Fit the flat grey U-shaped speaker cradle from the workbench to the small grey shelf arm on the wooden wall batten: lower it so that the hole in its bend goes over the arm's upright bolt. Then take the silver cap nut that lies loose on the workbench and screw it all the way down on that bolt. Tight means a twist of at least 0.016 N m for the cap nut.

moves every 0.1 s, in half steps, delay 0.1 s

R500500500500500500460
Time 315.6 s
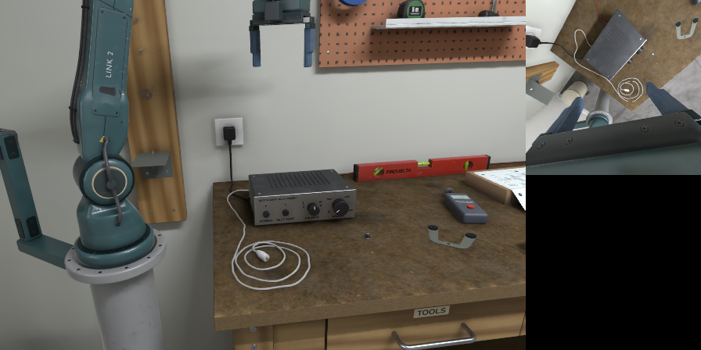C520 R512514453500600500587500451110

R504502499500500500460
R511508497500500500460
R523518494500504500460
R536528490500510500460
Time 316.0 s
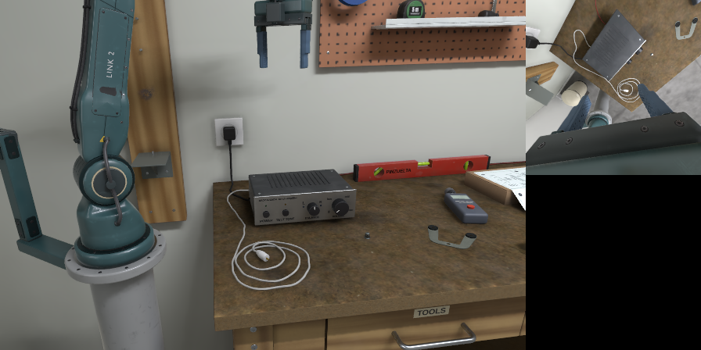C520 R513515453500600500587500451074

R548536486500522500467
R560542483500534500500
R562544482500546500500
R565544480500554500500
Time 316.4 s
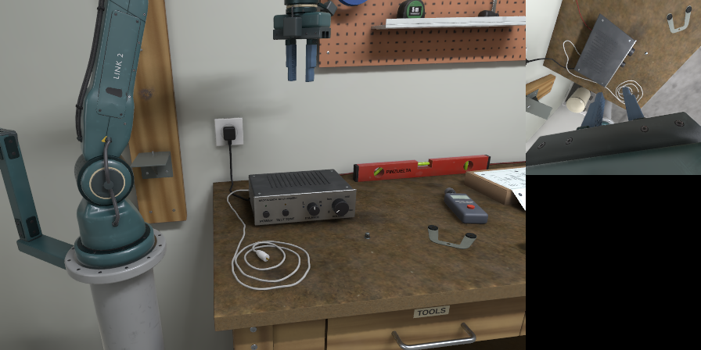C520 R524523450500600500577500436033

R563542480500560500500
R561544479500562500500
R560542481498562499500
R560544481497562501500
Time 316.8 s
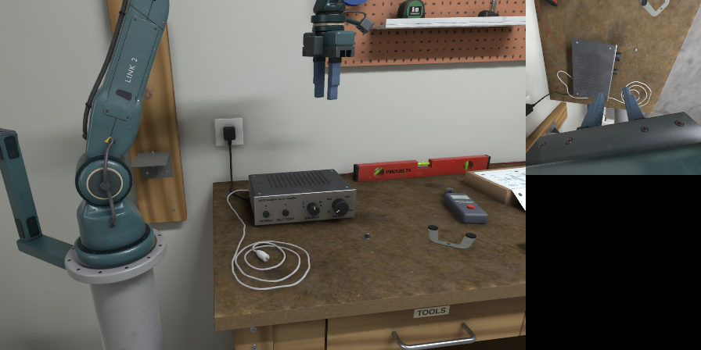C520 R536532445499600500544500410033

R560544481500562500500
R559544479500562500500
R559542479498562499500
R557542478498562499500
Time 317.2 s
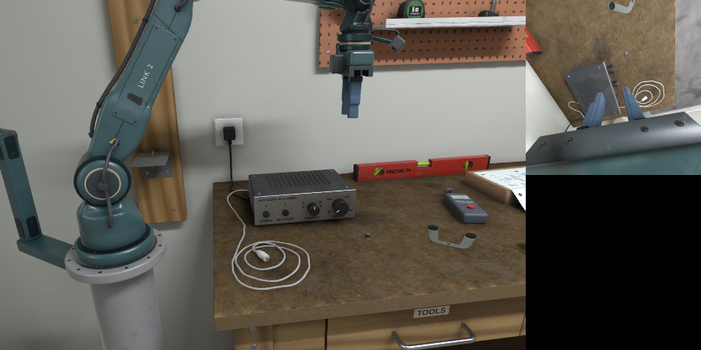C520 R549541441498600500502500400033

R557542480498562499500
R557542480496562499500
R557544480496562499500
R555544479497562497500
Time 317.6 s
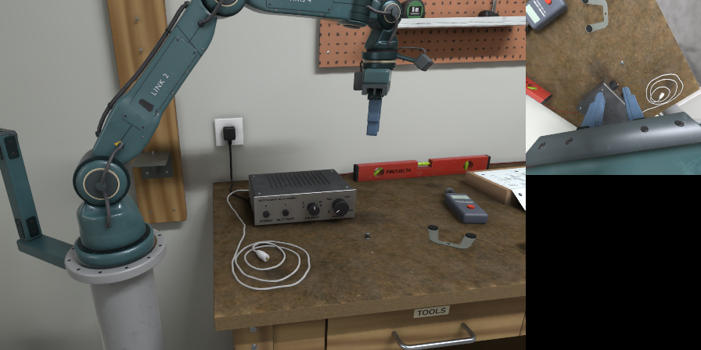C520 R560549437498600498458497409033

R555542479497562497500
R556544482496564499500
R553544483498562499500
R552546483497562497500
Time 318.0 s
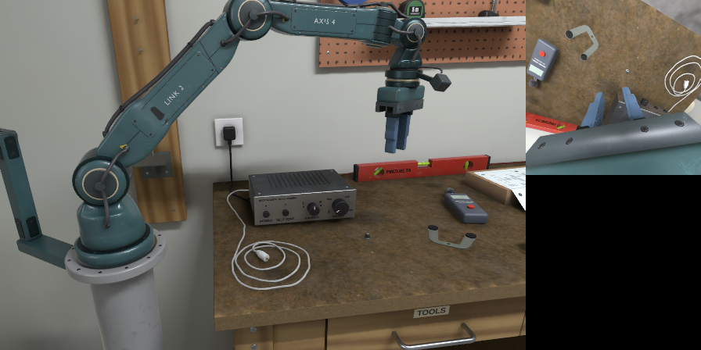C520 R572558433498600497423496436033

R550548482497562497500
R547550485497562497500
R545552485497562497500
R542554486497562497500
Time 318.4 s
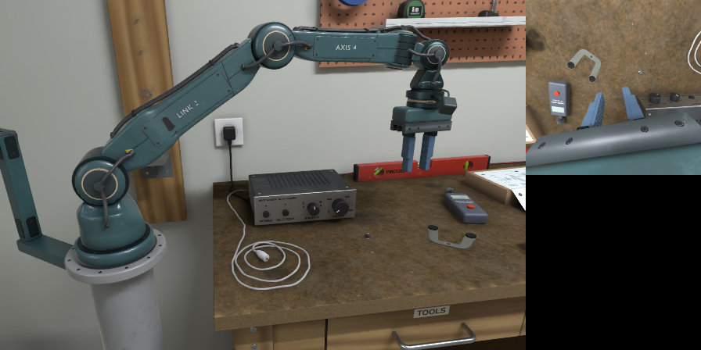C520 R581568430498600496403497475033

R537558488497558497500
R532556491497554497500
R525554495499548497500
R518548495499534497500
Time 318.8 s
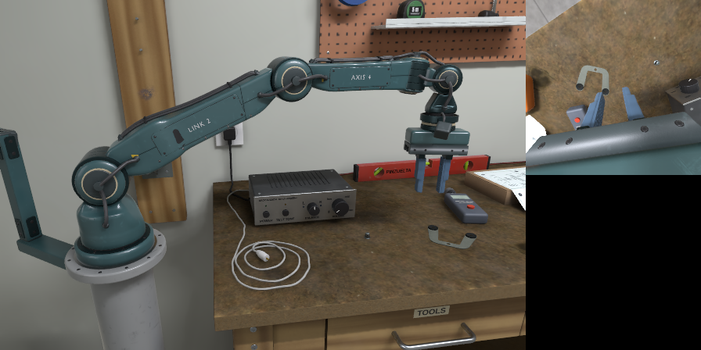C520 R589580427498600495401498516033

R514542496499522497500
R514538496499518497500
R512540495498516499500
R511546497498512499500
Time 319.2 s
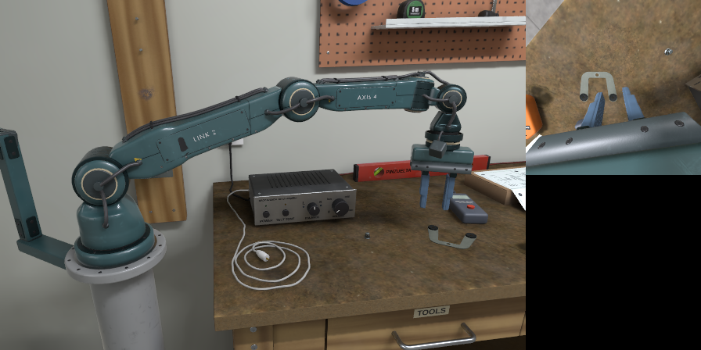C520 R592588427498600494406500533033

R511552497500508500500
R509546499500504500500
R505532497
hold
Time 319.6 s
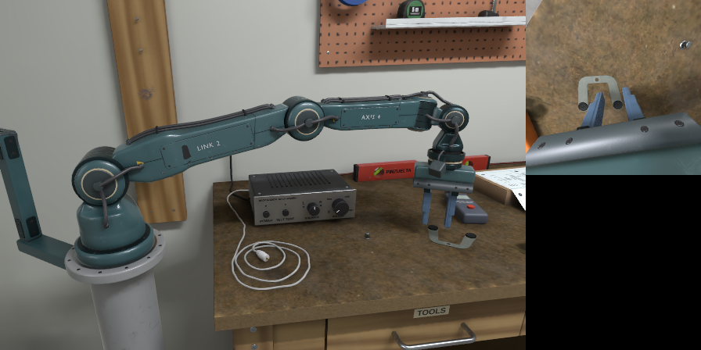C520 R593598426497600493407500538033

R502504501
hold
hold
hold
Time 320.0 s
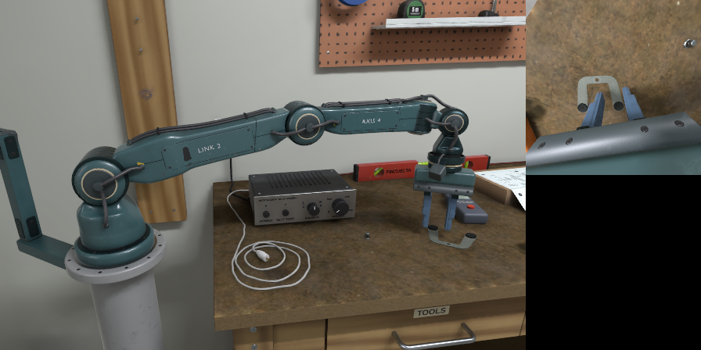C520 R594599426497600494407500538033

hold
R500504500
R498508499
R497510501
R497510501
R497510501
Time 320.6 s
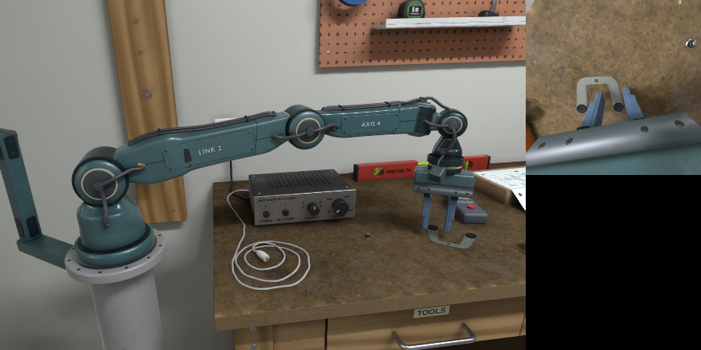C520 R594600426497600494407500538033

R497510501
R497510501
R500510500
R500510500
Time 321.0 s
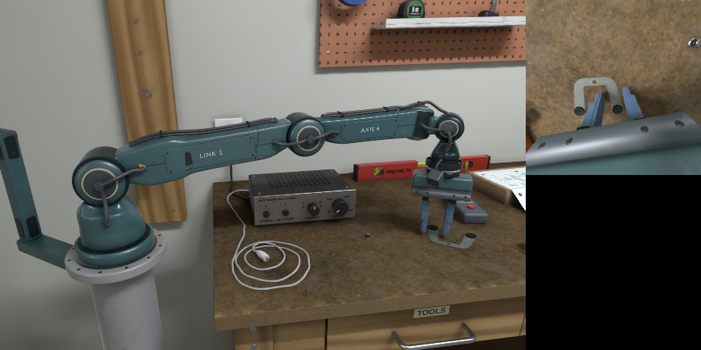C520 R593602426497600494407500538033

R500510500
R500508500
R500506500
R500506500
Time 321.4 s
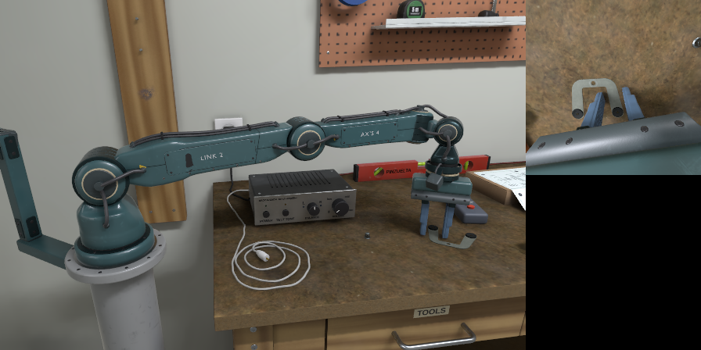C520 R593604426497600494407500538033

hold
R500504500
R500500500
hold
hold
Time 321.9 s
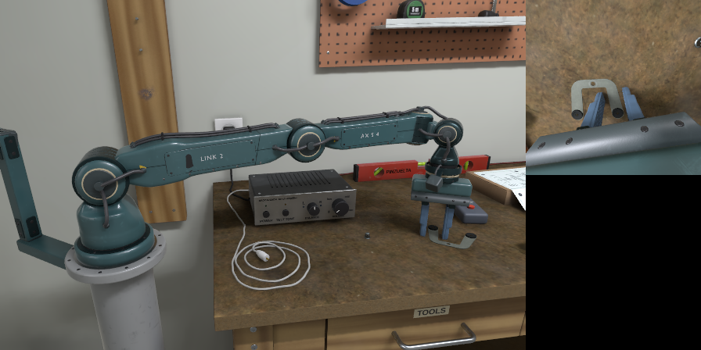C520 R593605426497600494407500538033

hold
hold
hold
R500500500500500500479
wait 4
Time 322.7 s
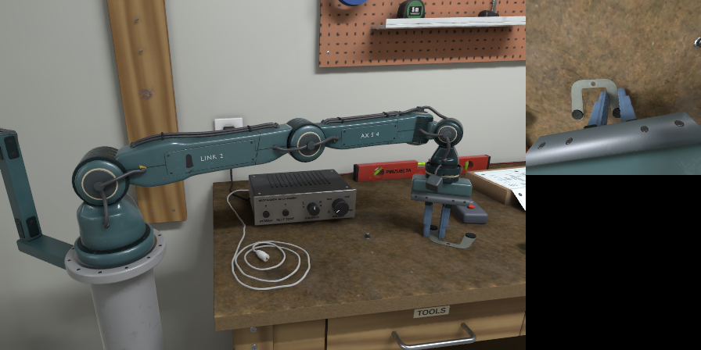C520 R593605426497600494407500538019

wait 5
R500490500
R498480499
R496458499504500501500
R492442498505500506500
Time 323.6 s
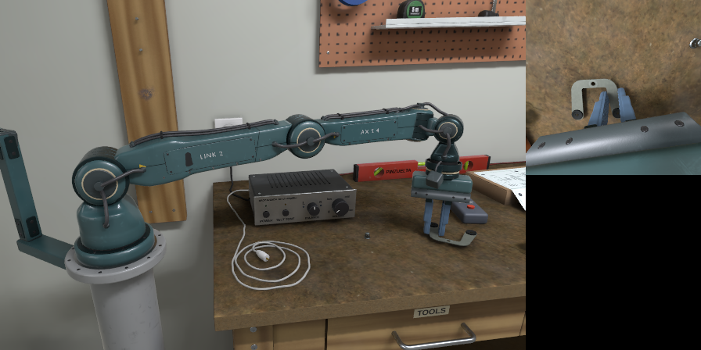C520 R593602426497600494407500538018

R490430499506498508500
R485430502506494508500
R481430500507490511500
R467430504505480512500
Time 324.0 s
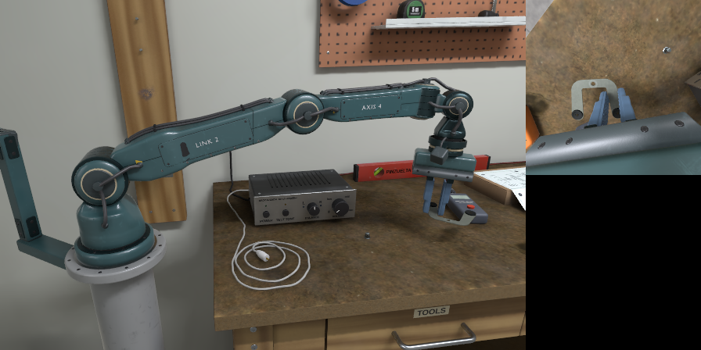C520 R590588426492600498406493535018

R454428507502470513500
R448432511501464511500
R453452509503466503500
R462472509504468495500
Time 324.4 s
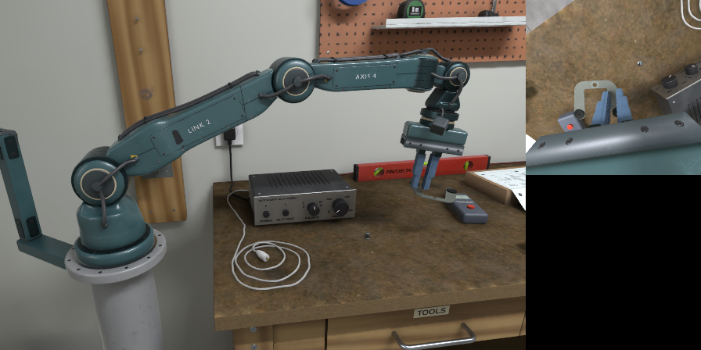C520 R581575428485599497402486515012

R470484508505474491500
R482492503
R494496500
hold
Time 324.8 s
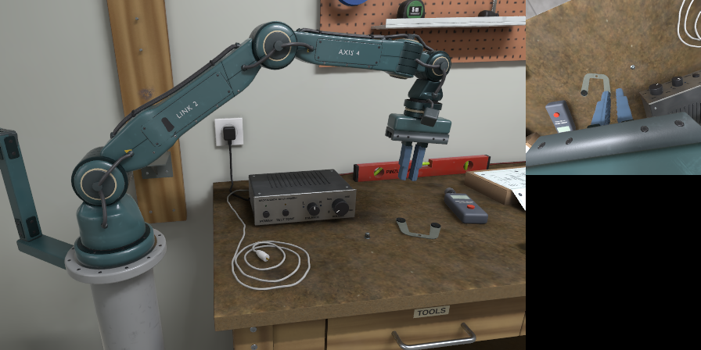C520 R576572429490599498401490500012

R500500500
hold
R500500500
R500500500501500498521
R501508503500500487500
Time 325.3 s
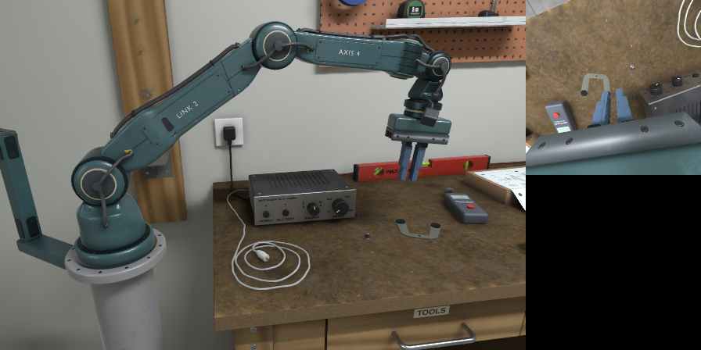C520 R576572429490599498401490500012

R503518505500502479500
R506536508498506485500
R507554511495510494500
R510576516494514498500
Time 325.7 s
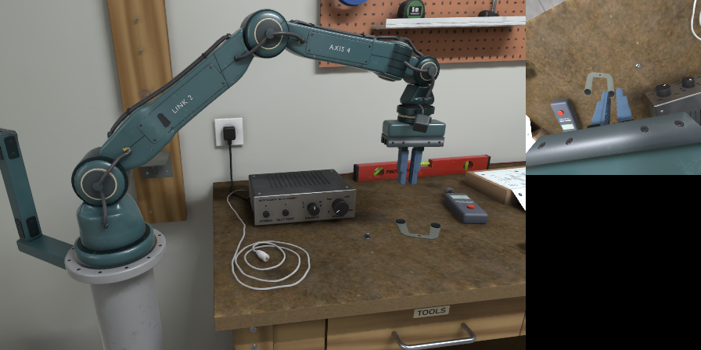C520 R577575430499600498400499502012

R511584518496516499500
R512582516496516501500
R510568514496514501500
R508546509498508499500
